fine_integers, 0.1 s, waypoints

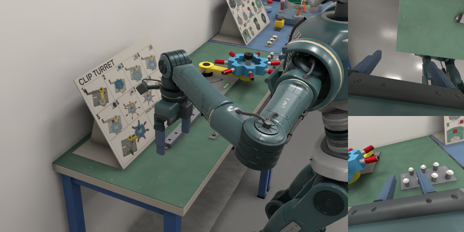R 340 -553 76, 95 7 -31, 8 -100 2, 49. L 301 418 181, 1 0 -100, 0 -100 0, 110. Base. Camera -200 1233 798, 45 -74 -50, -85 -53 1
33986,-55325,7604,-25187,-1158,-18241,4858,30123,41765,18078,31394,11,130,11000,0,0,0

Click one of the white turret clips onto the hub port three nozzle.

34258,-55094,7365,-25189,-1148,-18240,4858,30170,41697,18095,31410,25,9,11000,7,-48,1
